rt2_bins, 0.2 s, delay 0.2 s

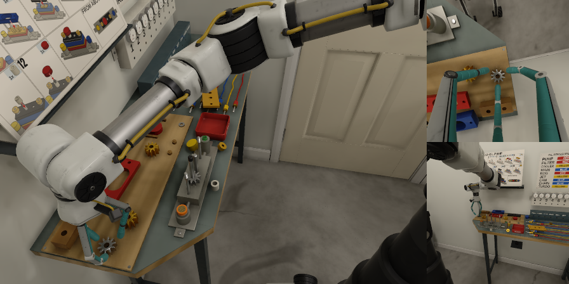R 626 61 35, -1 1 -100, 68 73 0, 47, tips 0 -30 199, 26 15 199, -26 15 199. Base. Camera 314 303 663, 17 -67 -72, -98 -21 -3

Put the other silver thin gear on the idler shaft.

0 130 126 129 126 128 133 187 128 128 128 128 128 128 128 128 128 128 128 128
